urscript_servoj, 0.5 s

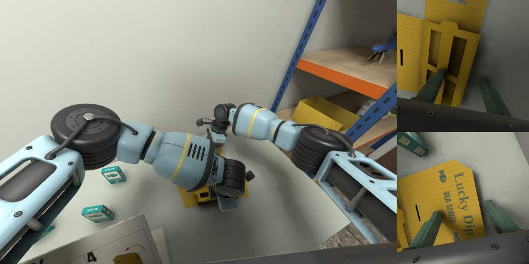R joints 96 16 -87 53 97 -75 -61, 597 -91 28, -13 29 -95, 99 9 -11, 77. L joints 113 -8 -115 95 79 -68 22, 375 -98 31, 16 1 -99, -98 -9 -16, 62. Torso joints 443. Base. Camera 174 -7 560, 72 -6 -69, -8 -100 0
servoj([1.6776, 0.2729, -1.5223, 0.9172, 1.6983, -1.3150, -1.0584]) # right
rq_move(77) # right
servoj([1.9643, -0.1457, -2.0082, 1.6516, 1.3716, -1.1859, 0.3902]) # left
rq_move(111) # left
set_torso([0.443])
set_base([0.000, 0.000, 0.0000])

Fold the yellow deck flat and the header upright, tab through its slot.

servoj([1.6668, 0.3069, -1.5259, 0.9899, 1.6844, -1.2988, -1.0208]) # right
servoj([1.9565, -0.1468, -2.0087, 1.6511, 1.3773, -1.1839, 0.3879]) # left
rq_move(112) # left
